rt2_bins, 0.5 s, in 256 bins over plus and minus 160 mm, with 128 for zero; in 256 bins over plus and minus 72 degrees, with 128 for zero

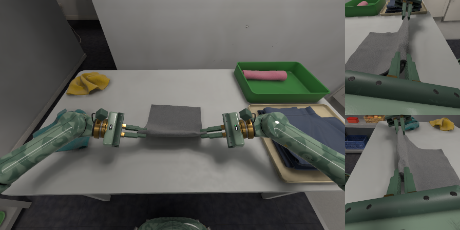R 433 -113 86, 6 94 -34, 97 3 25, 9. L 436 107 86, 7 -94 -35, -96 3 -27, 11. Base. Head 0 52. Camera 186 0 512, 61 0 -79, 0 -100 0

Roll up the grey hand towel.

0 140 128 146 137 96 130 244 142 128 147 119 96 125 243 128 128 128 128 128
